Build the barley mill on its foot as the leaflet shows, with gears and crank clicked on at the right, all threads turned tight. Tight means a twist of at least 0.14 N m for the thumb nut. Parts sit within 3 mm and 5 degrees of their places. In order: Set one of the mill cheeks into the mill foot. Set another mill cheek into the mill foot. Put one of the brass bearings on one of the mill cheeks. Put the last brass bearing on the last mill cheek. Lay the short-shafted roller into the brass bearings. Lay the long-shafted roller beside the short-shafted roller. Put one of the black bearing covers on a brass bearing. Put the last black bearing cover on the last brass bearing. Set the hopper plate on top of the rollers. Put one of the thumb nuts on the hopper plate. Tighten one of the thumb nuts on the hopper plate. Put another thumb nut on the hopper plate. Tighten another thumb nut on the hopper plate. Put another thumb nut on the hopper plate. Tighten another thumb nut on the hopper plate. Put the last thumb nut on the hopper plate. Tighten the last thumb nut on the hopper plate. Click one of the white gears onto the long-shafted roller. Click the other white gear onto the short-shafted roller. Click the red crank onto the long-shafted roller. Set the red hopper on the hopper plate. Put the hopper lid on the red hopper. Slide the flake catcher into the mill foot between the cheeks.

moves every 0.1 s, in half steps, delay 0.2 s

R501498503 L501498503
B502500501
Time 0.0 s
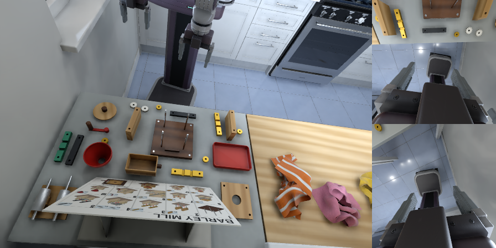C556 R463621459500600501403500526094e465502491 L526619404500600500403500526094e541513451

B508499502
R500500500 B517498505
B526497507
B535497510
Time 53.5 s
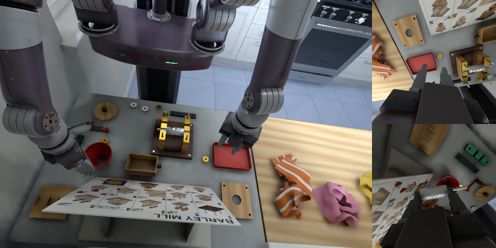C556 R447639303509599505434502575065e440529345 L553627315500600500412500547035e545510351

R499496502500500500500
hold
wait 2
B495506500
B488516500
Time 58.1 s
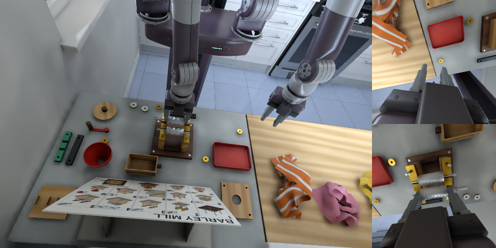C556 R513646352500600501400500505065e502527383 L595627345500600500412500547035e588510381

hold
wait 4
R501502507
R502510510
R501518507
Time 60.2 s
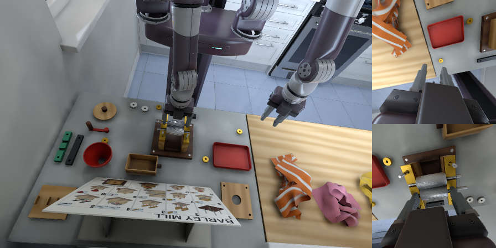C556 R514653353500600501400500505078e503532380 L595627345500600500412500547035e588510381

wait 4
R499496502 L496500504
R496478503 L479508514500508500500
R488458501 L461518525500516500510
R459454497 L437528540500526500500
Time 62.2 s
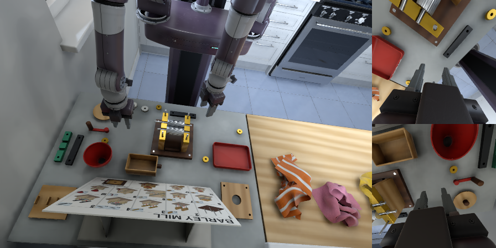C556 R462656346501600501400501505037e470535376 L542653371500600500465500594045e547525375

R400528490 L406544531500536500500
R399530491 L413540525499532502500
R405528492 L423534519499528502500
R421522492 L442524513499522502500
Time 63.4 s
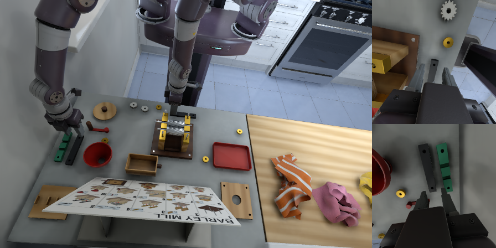C556 R421669341500600501400500505037e443555376 L511668380499600500504500600045e519542387

hold
hold
hold
L504498500
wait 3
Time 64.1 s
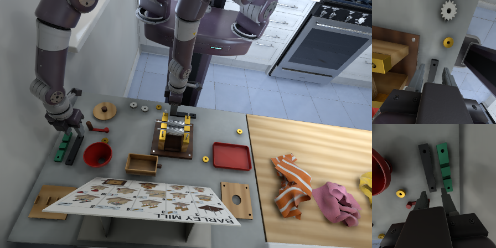C556 R421669341500600501400500505037e443555376 L511668380499600500504501600045e519541387

R502498501 L501514503499500502500
L501530503
L502538501
L502536501
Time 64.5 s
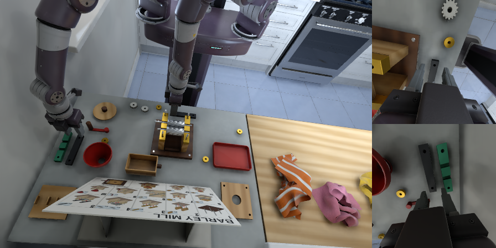C556 R421669341500600501400500505037e443555376 L511670380499600499504501600045e519542387

L502530501
L501522503499500502500
L501510503
hold
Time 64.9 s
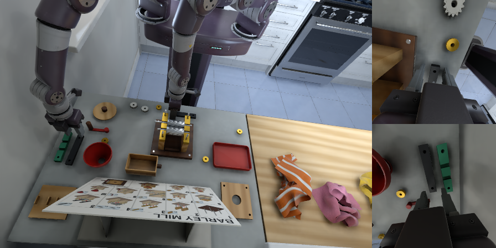C556 R421669341500600501400500505037e443555376 L511677380499600499504501600045e517550385

hold
L504500502500500500460
L504500502500500500460
L502500501500500500460
hold
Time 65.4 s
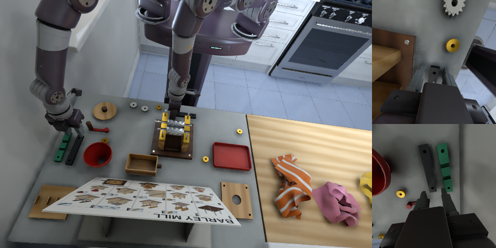C556 R421669341500600501400500505037e443555376 L511678380498600499504501600040e517551385

hold
hold
hold
hold
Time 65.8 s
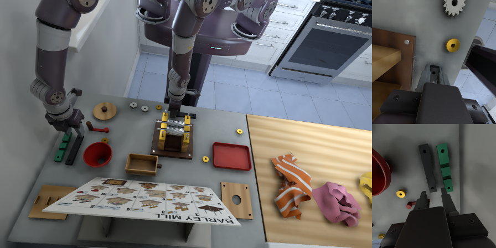C556 R421669341500600501400500505037e443555376 L511678380499600499504501600021e517552385

L504482502
L504468502
R504496502 L502464501
L502472501500492500500
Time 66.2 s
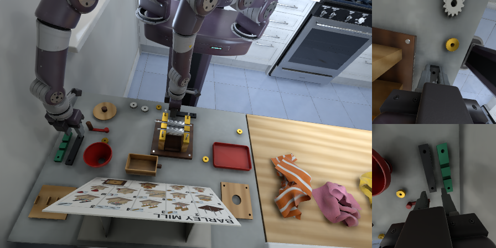C556 R421669341500600501400500505037e443555376 L511676380498600499505501600021e517550385

L502484501500454500500
L502494501502412501500
L499498502502390501500e497500501
L502496501501392503500
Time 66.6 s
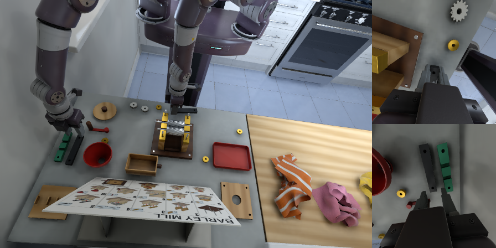C556 R421669341500600501400500505037e443555376 L512672380499600499482501598021e519545386

L505478494501428503500
L509456482502462501500
L513434471502474501500
L517420462502472501500
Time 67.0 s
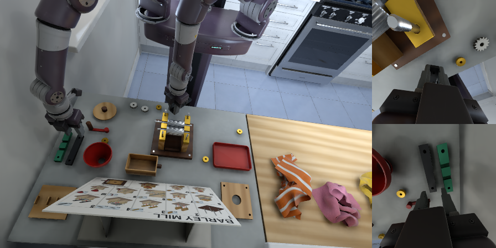C556 R421669341500600501400500505037e443555376 L512669379499600499427500569021e520544387

L521412454501470498500
L523414451501470498500
L524416443501470498500
L528422436503470499500
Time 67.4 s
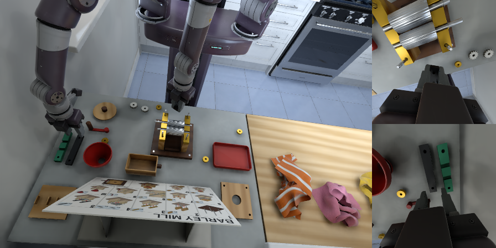C556 R421669341500600501400500505037e443555376 L515652370498600499415499552021e528530385

L532434424502470501500
L534448416500470500500
L530468410501470498500
L525488407501470498500
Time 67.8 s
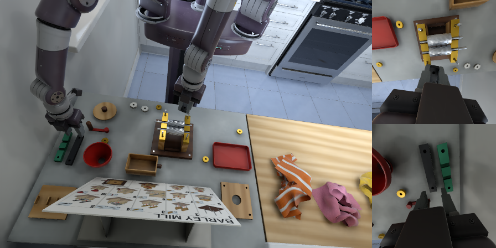C556 R421669341500600501400500505037e443555376 L521637356498600501405498532021e540519383

L514512415498472499500
L507528429498476499500
L503532459498484499500
L502528483498492499500
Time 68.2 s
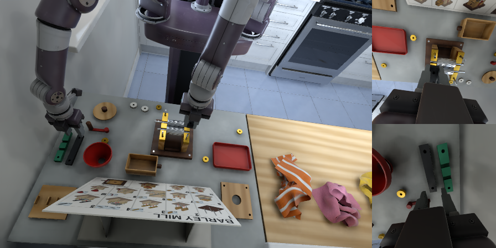C556 R421669341500600501400500505037e443555376 L525636337499600501401498511021e546523376

L503516499
hold
L502498501499500502500
hold
